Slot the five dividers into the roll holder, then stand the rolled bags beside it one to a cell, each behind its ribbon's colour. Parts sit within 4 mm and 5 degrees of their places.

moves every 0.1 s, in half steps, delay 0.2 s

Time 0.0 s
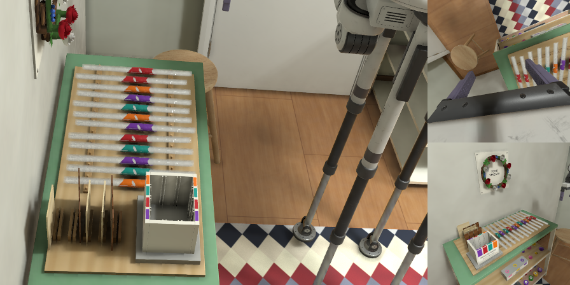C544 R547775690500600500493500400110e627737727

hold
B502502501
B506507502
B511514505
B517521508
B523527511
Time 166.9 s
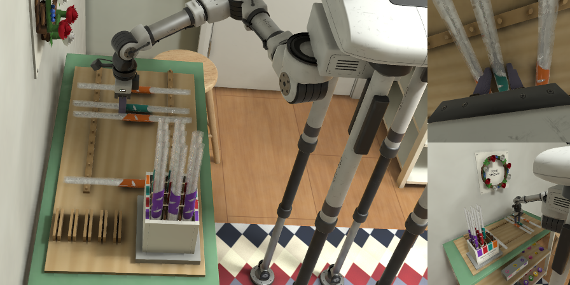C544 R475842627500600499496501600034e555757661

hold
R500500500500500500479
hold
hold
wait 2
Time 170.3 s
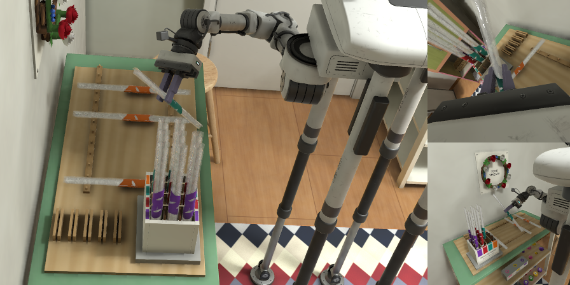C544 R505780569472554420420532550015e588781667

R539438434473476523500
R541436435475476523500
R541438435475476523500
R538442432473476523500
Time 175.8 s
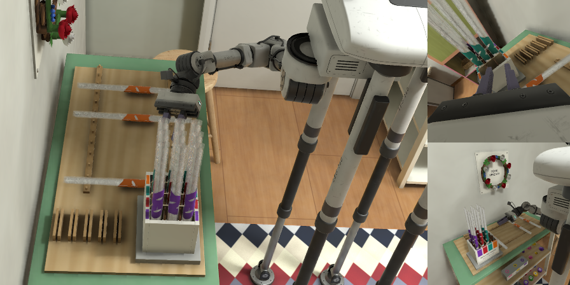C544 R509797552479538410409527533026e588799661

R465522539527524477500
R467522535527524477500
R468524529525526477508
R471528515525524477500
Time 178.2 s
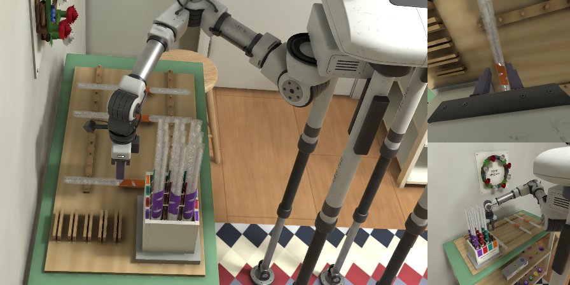C544 R481829549500600499494501600034e519744628

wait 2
R500516500
R500534500
R500556500
R502564501
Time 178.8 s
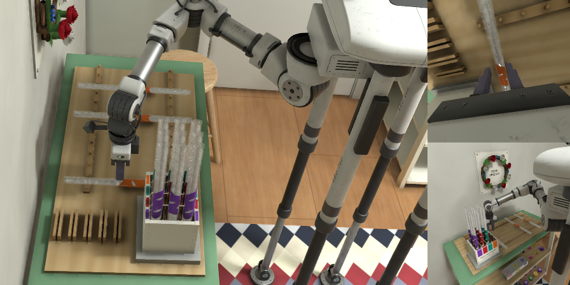C544 R481831549500600500494501600034e519745628

R502554501
R500534500
R500514500
hold
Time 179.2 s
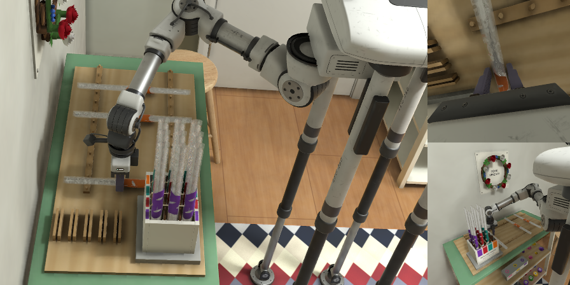C544 R481842550500600500494500600034e517751627

hold
R500500500500500500479
hold
hold
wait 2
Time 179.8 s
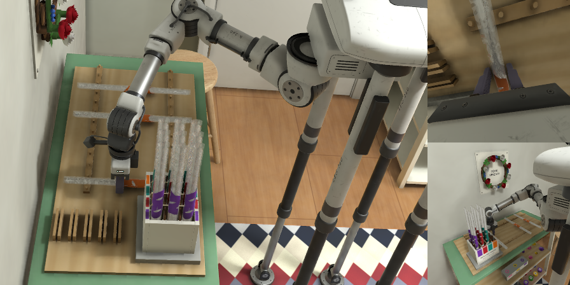C544 R481843550500600499494501600034e517752627

hold
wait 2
R500498500
R500490500
R500476500
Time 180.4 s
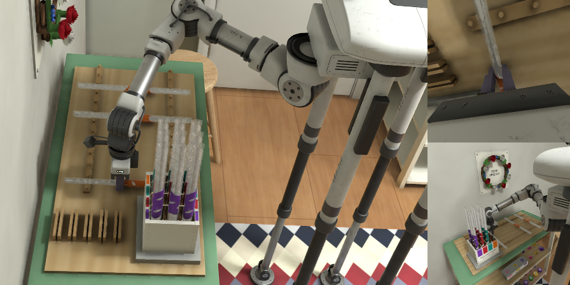C544 R481843549500600499494501600015e517752627

R500456500
R500436500
R503426499496496503500
R504422497492492507500
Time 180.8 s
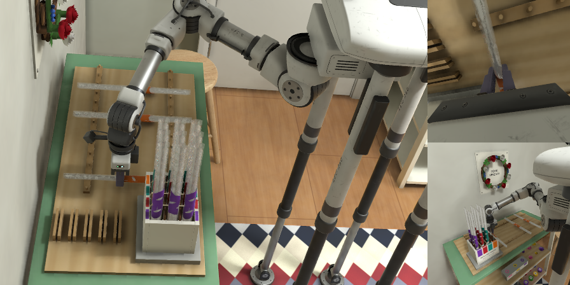C544 R481837549500600499494501600015e517749627

R506430496485488513500
R508438493480484517500
R509448491477478520500
R509450491476476522500
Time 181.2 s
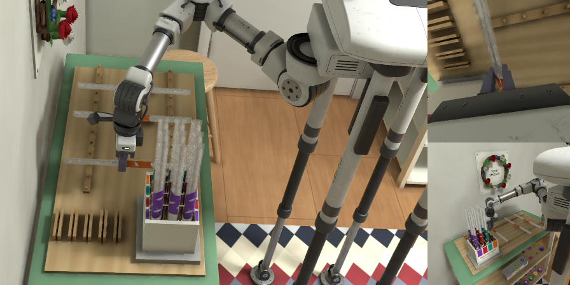C544 R482822549494600492487507599015e522742632

R511452492476476522500
R513450491476478522500e550520553
R513452491474476521500e550528552
R513452491473476523500e553530551
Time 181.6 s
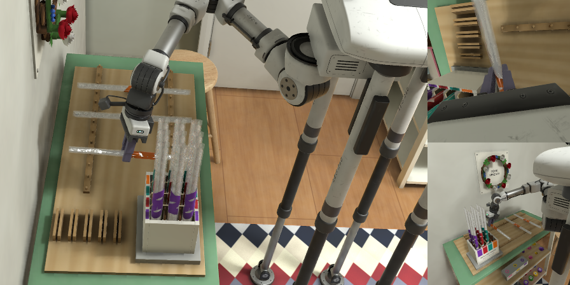C544 R484812547482595475470519593015e531741642

R513450491473476523500e551532545
R516448490476478522500e549538542
R513448491476476522500e548546539
R513450491474476521500e546552534
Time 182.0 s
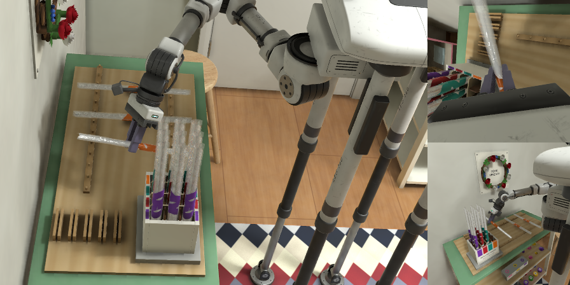C544 R487802545474585455452529583015e541746652

R515450492474476521500
R518448491474476521500
R518448491475476523500
R515448492475476523500
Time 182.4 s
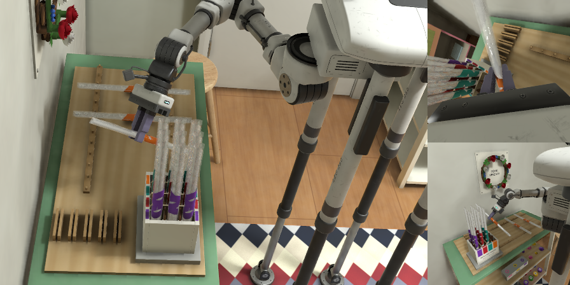C544 R490791544471572437435533568015e551756659

R517448493473478523500
R517448493474476521500
R519446494474476521500
R519446494476476522500
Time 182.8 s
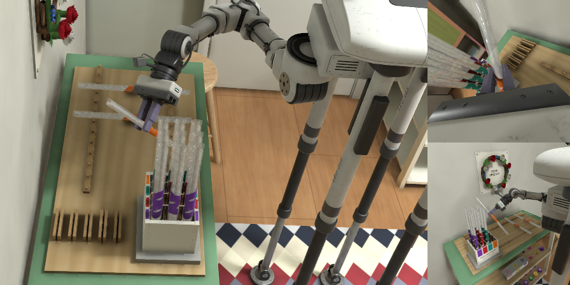C544 R494781542472555421420532550015e558769662

R519448494476476522500
R519448494475476523500
R521448494473476523500
R521446494474476521500
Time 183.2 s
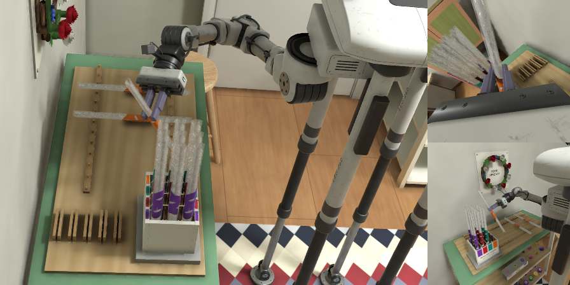C544 R498770541480537409408526531015e560783661

R521446493474476521500
R521448490476476522500
R520456478476478522500
R519466462477478520500
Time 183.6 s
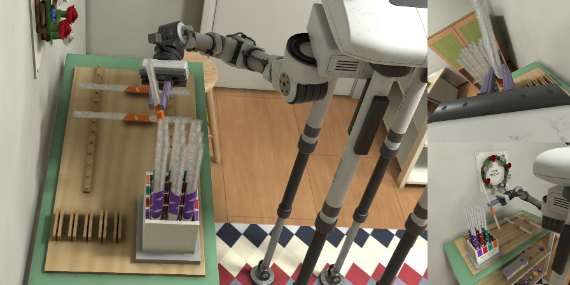C544 R502759540491518402402515511015e558797655

R516478445480482517500
R511490441485486513500
R508496448492492507500
R503500462496496503500
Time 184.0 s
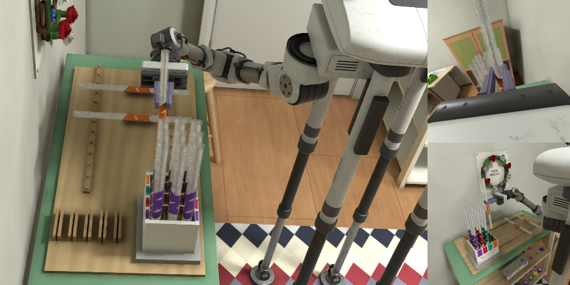C544 R505753532504503400400503497015e552806646

R502502479
hold
hold
hold
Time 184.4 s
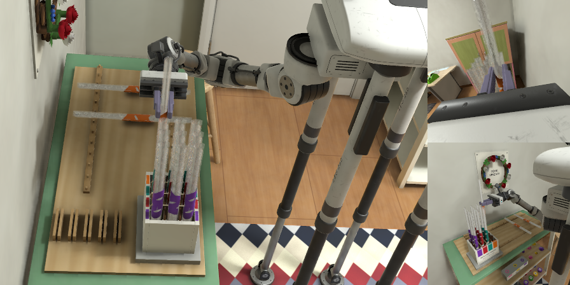C544 R506753525507500400400500494015e546807642

hold
R499508502
R499520502499500502500
R499544502
R500566500
R500586500
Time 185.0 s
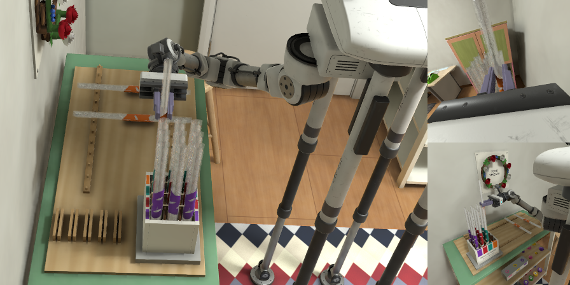C544 R506755526506500400400500494015e547809641

R500594500
R500596500
R500592500
R500578500
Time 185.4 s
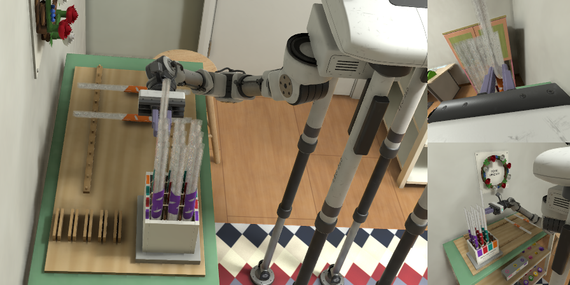C544 R506770526506499400400500494015e556820637

R500558500
R500534500
R500516500500500500511
R500506500
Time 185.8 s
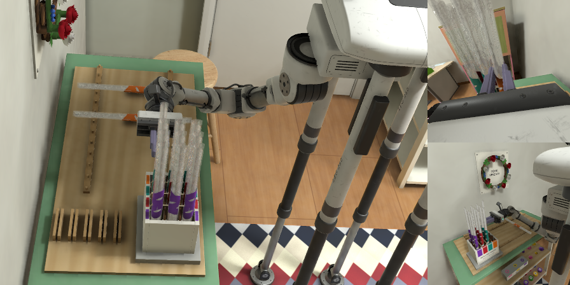C544 R506786526506499400400500494015e566829632

hold
hold
hold
hold
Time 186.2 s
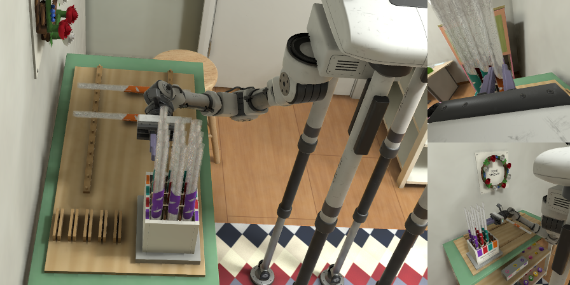C544 R506788526506499400400499494022e567830632

hold
hold
R499500511
R498500526
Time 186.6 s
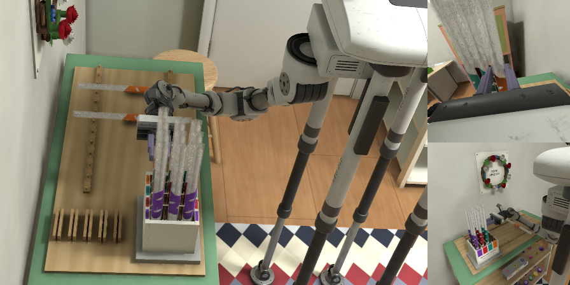C544 R506788526506499400400499494026e567830632

R496500549
R495500569
R493502581504504497500
R491504582507506495500
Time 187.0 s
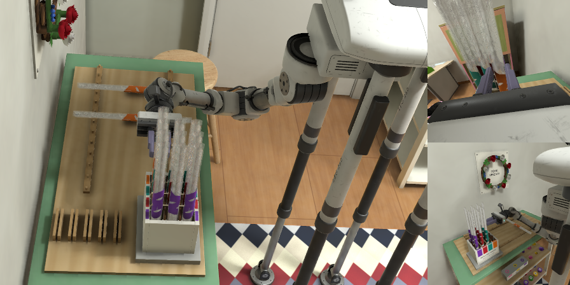C544 R505788530506499400400500494026e569830633

R487510572512510488500
R482516560517516484500
R477520551523522480500
R476520548524524478500
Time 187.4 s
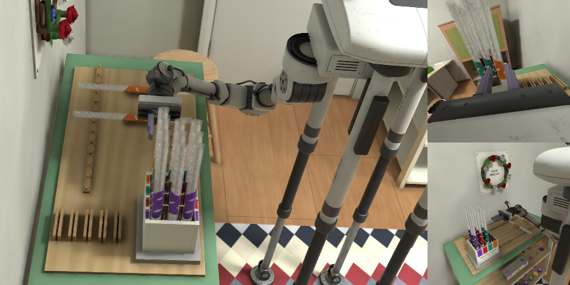C544 R503789546502504400400504498026e576827638

R477520547525524477500
R477522547525524477500
R477522547527524477500
R476522548527524477500
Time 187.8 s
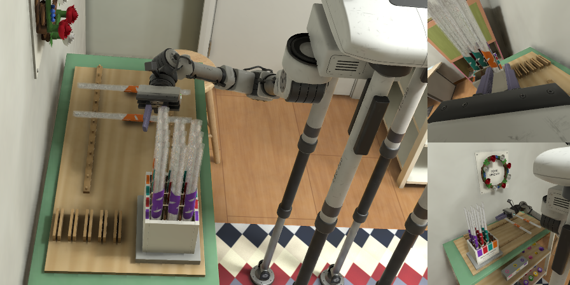C544 R499793556488520403403517515026e581819647

R478522549527524477500
R478522549525524477500
R479522548525526477500
R478522549527526477500
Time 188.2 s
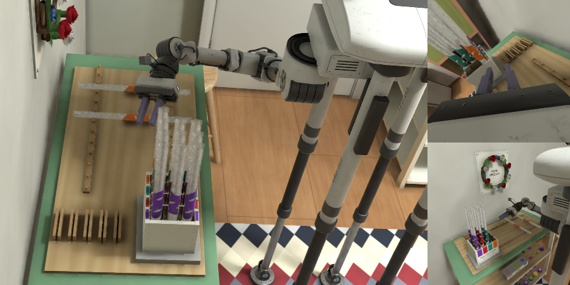C544 R494797566477540411410527535026e582807656

R480522550527524477500
R482524551527524477508
R482528551526524475500
R482532551528524476500
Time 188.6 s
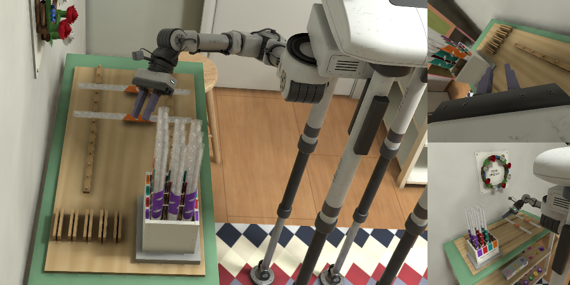C544 R490802575471559425423533555026e582793663

R482536551527524477500
R482536551527526477500
R483536552525526477500
R483536552527524477500
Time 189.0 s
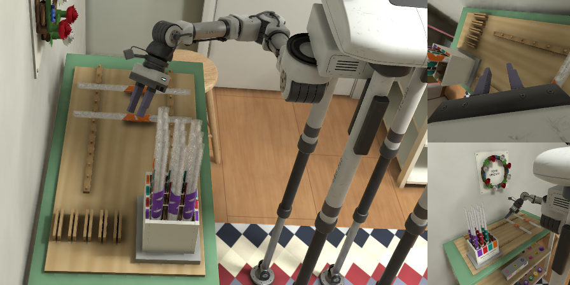C544 R487807584471574440437533570034e579780667

R485538553527524477500
R486536551527524477500
R486534551525524477500
R485534553527524477500
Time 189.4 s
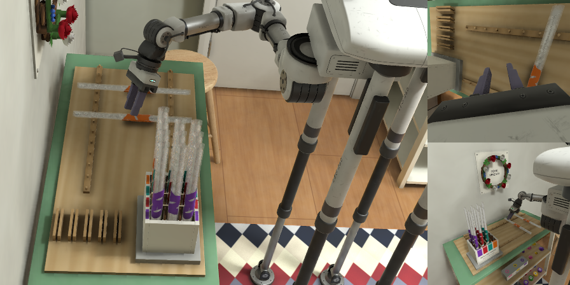C544 R483815596476589461458526587034e573769667

R485534553527524477500
R486534551527524477500
R488530547524524478500
R489528541523522480500
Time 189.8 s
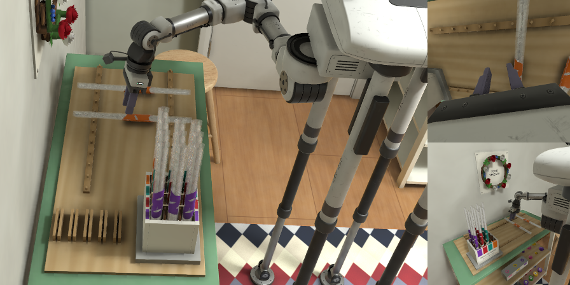C544 R480823606486597481477515596034e565761665

R491520531516516486500
R495512520512510490500
R499506511
hold
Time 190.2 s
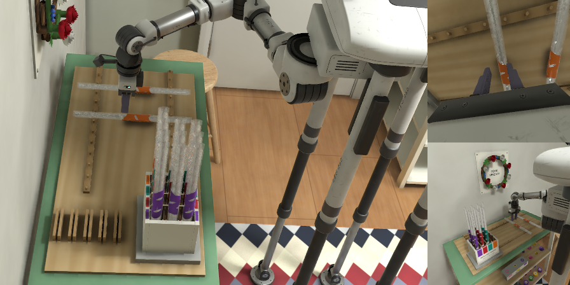C544 R477828615498600497492503600034e556757662

hold
hold
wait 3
R500516500
R500534500
